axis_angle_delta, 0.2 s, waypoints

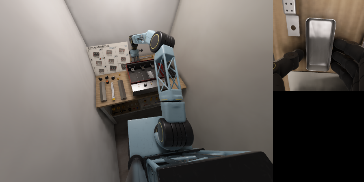R 937 102 25, 1 0 -100, -99 -13 -1, 64, tips 0 -45 176, 30 42 178, 0 42 178, -30 43 178. Base. Camera 9 195 795, 53 -7 -84, -13 -99 0

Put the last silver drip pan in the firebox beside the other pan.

position: 0.0 0.0 0.1; rotation: -0.49 0.54 -0.68 0.8; gripper: 4.8; thumb: 0.0 0.7 0.0; index: 0.0 -0.7 0.0; middle: 0.0 -0.7 0.0; ring: 0.0 -0.7 0.0
base: 0.0 0.0 0.0
